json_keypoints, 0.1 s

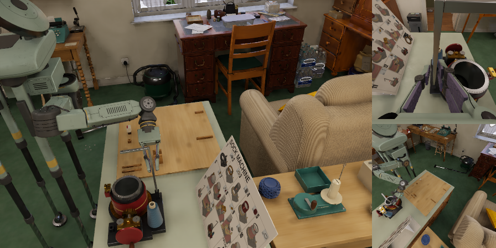R 585 -445 184, -1 -82 -57, -100 1 0, 18. Base. Camera 617 -1242 942, 10 80 -59, 98 -17 -5
{"arm": {"points": [586.7, -346.4, 252.1, 604.1, -445.5, 183.9, 566.3, -445.0, 184.0]}, "base": [0.0, 0.0, 0.000]}

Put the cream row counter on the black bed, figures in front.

{"arm": {"points": [586.8, -341.0, 256.1, 604.3, -440.1, 188.0, 566.4, -439.6, 188.0]}}
